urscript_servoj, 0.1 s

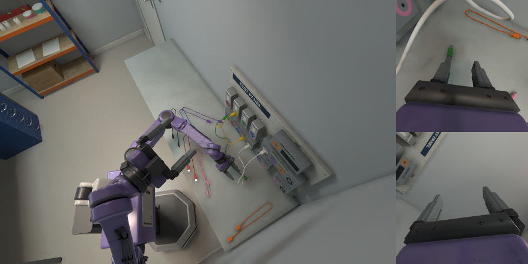R joints 157 1 105 31 89 82 -148, 407 62 785, 71 69 -16, -43 60 68, 94. L joints 82 57 94 106 70 49 -10, 596 130 72, 49 -53 -69, -73 -68 0, 50. Torso joints 690. Base. Camera 484 -160 1235, -5 46 -89, 99 -11 -12
servoj([2.7404, 0.0147, 1.8295, 0.5494, 1.5471, 1.4314, -2.5788]) # right
rq_move(0) # right
servoj([1.4250, 0.9912, 1.6357, 1.8442, 1.2292, 0.8481, -0.1822]) # left
rq_move(120) # left
set_torso([0.690])
set_base([0.000, 0.000, 0.0000])

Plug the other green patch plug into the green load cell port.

servoj([2.7409, 0.0140, 1.8299, 0.5478, 1.5475, 1.4319, -2.5799]) # right
servoj([1.4115, 0.9478, 1.6418, 1.7097, 1.3172, 0.8304, -0.3028]) # left
set_base([0.000, 0.000, -0.0003])
